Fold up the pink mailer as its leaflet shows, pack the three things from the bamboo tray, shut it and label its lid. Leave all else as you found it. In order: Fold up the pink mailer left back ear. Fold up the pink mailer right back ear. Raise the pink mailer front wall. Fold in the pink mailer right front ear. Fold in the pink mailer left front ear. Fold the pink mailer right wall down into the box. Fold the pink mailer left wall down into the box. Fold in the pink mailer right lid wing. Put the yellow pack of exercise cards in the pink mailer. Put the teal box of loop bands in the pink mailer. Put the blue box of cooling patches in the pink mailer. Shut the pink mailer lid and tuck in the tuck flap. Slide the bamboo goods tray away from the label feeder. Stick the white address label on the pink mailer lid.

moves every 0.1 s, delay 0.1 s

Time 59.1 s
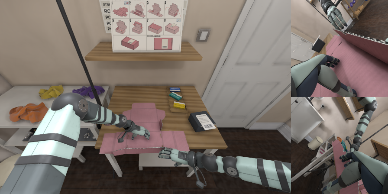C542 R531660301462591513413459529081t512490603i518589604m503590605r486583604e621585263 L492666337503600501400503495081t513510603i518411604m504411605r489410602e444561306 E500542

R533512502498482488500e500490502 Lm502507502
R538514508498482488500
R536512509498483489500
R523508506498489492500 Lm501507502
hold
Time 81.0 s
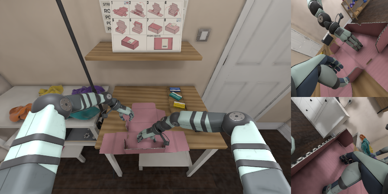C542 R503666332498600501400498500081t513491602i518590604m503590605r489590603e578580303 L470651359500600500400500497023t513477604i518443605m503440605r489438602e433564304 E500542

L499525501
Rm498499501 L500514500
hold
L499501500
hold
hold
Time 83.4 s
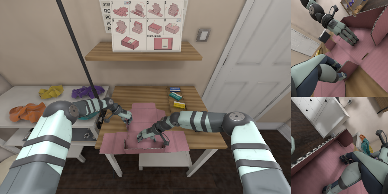C542 R503666332498600501400498500081t513491602i518590604m503590605r489590603e578580303 L470657360500600500400500497001t512469606i518455606m503456606r489456603e433570306 E500542

Lt501489496i500503498m500503498r501503499
Lt502484494i499504497m500504498
Li499505498r501503499
L501497496502500500500m501504498
Rm499499501 L503492488505500500500r500504498
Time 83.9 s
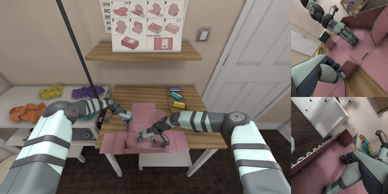C542 R503666332498600501400498500081t513491602i518590604m504590606r489590603e579580303 L470657359500600502400500497000t512467604i517456605m503456605r490456603e434568305 E500542

L503489480508500500500t501487495
L502489476509500500500e498464491
L501492473510500500500
Rm497498500 L501496472510500500500t504486495
L501500472509500500500
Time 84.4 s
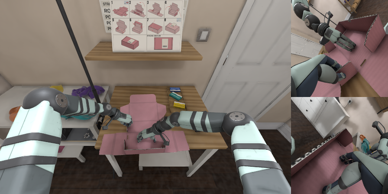C542 R503666332498600501400498500081t513491602i518590604m505590605r489590603e579580303 L471653350499598517400500497000t510467604i517456605m504456605r489457603e433554302 E500542

Rm496498500 L501505472508500500500
Rm496498501 L500509473508500500500t506486496
Rm496498502 L500513474508500501500
L500513480506500501500
L500509489
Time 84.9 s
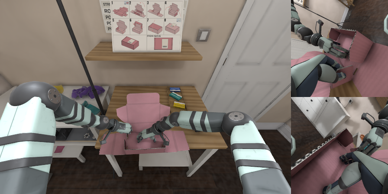C542 R503666332499600501400499500081t512491602i518590604m504590605r489590603e578580304 L471655339499594533400500497000t511467605i517455605m504456605r489457602e433547300 E500542

Lt506486495
hold
Rm496497502
hold
Rt500503501
L499503497t506481492i500509496m500505498
L499505496t507472485i500514493m500508496r501505498
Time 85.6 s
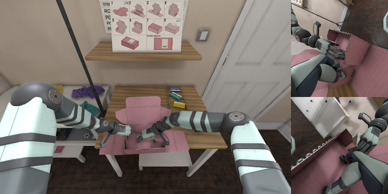C542 R503666332498600501400498499081t512491602i518590604m503590605r489590603e578580304 L471656338498594535400500497000t512467605i517455605m504456605r489457602e433548300 E500542

Rt501503500 L499507494t507470483i499515492
L499507493i500516492m501509496
L499507494t507471484r502506498
Rt501503501
hold
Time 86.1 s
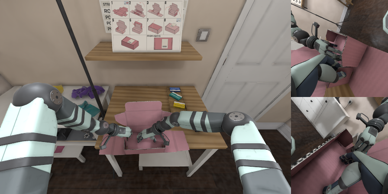C542 R503666332498600501400498499081t512491602i518590604m503590605r489590603e578580303 L472658336499594535400500497000t513465604i518455605m505456605r489458602e433549300 E500542

hold
hold
Rm496498501
hold
hold
hold
Rt502503500
hold
hold
Rt502503501
Rm496497501
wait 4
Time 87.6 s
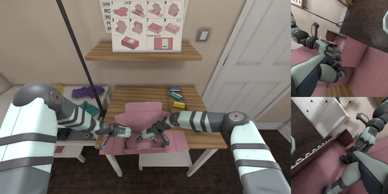C542 R503666332498600501400498499081t513491602i518590604m503590605r489590603e578580303 L472658336499594535400500497000t513465604i518455605m505456605r490458603e433549300 E500542

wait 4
Lt507471484i499515493m499510495r501506496
hold
hold
Li501516492m501508496r500505497
hold
hold
hold
Rt501510503i500494501m498496501r500498500 L499501499
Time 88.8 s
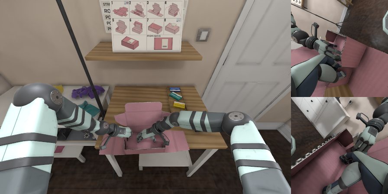C542 R503666332498600501400498499081t513491602i518590604m503590605r489590603e578580304 L472658336499594535400500497000t512465604i517455605m503456605r489457602e433549300 E500542

R503507500t500513502i500491501m499494500r500494500
R504491500t500516502i500489501m500491500r500491500 L499501499
R504471499t500518501i500490500m500487500r500490499 L499501499
R502454499t500513500i500489500m500488500r500490500
R505451498500500500500t500510500i500489500m500489500r500490500 Lr501504498
